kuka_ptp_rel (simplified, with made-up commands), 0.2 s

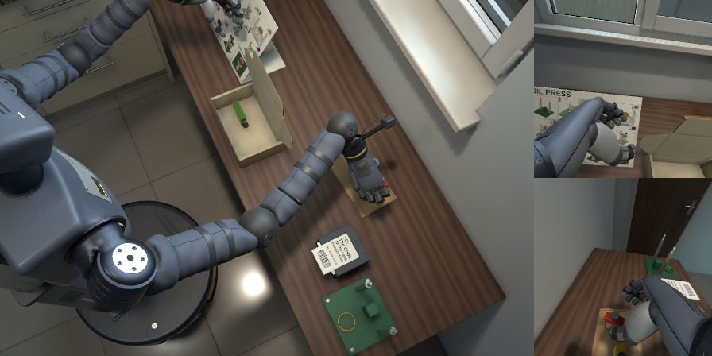R joints 52 13 -23 53 -20 -103 130, 679 -392 817, 41 -23 -88, -50 -87 0, 53, tips 15 13 124, 21 81 125, 4 81 125, -12 81 122, -28 82 109. L joints 39 29 -16 89 58 -70 35, 650 181 924, 3 -67 -74, -100 -4 0, 44, tips 15 -18 125, 21 -76 125, 4 -76 125, -12 -77 122, -28 -79 110. Torso joints 629. Camera 196 -475 1976, 21 24 -95, 75 -66 0

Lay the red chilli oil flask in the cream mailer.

R: PTP_REL {A1 0.23, A2 -0.81, A3 0.03, A4 -3.87, A5 -0.28, A6 3.04, A7 1.50}
R: GRIP(31.1)
R: SET_thumb({thumb_x -0.1, thumb_y 5.6, thumb_z 0.0})
R: SET_index({index_x 0.0, index_y -6.8, index_z 0.1})
R: SET_middle({middle_x 0.0, middle_y -6.8, middle_z 0.1})
R: SET_ring({ring_x 0.0, ring_y -6.9, ring_z 0.1})
R: SET_little({little_x 0.0, little_y -7.8, little_z 0.1})
L: PTP_REL {A1 -0.03, A2 0.02, A3 0.02, A4 0.08, A5 0.00, A6 -0.01, A7 0.03}
L: GRIP(44.0)
